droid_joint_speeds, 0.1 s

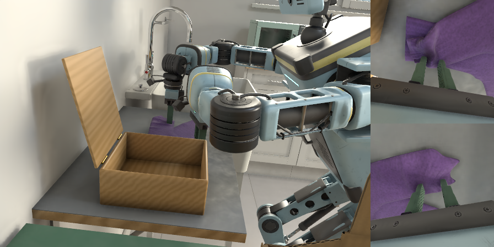R joints 123 30 -95 91 -90 84 -124, 558 -141 14, 1 1 -100, 8 -100 -1, 34. L joints 115 30 -85 115 -96 94 -78, 439 87 21, 0 0 -100, 31 -95 1, 24. Torso joints 318. Base. Camera 449 946 404, 4 -94 -35, -99 -8 9

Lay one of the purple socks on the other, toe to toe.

[0.00, -0.07, -0.01, 0.01, -0.05, -0.02, 0.09, 0.78, 0.00, -0.02, 0.00, 0.01, 0.00, 0.01, 0.03, 0.87, 0.000, 0.000, 0.000, 0.00]
